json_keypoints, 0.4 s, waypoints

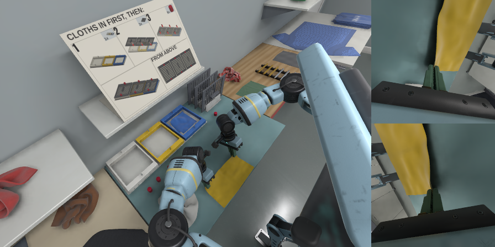R 455 -122 32, -35 0 -94, 94 0 -35, 2. L 454 97 32, -36 1 -93, -93 -1 36, 3. Base. Camera 279 320 821, 50 -42 -76, -72 -69 -9
{"right": {"points": [497.2, -122.2, 144.7, 444.7, -121.8, 36.3, 465.6, -121.9, 28.4]}, "left": {"points": [497.0, 95.5, 144.4, 443.1, 96.7, 36.6, 464.2, 96.9, 28.4]}, "base": [0.0, 0.0, 0.000]}

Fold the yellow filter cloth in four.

{"right": {"points": [534.5, -122.6, 137.1, 474.4, -122.1, 32.7, 493.7, -122.1, 23.8]}, "left": {"points": [533.6, 94.5, 137.3, 471.4, 95.9, 34.0, 493.5, 96.1, 23.6]}, "base": [0.1, -0.1, 0.000]}
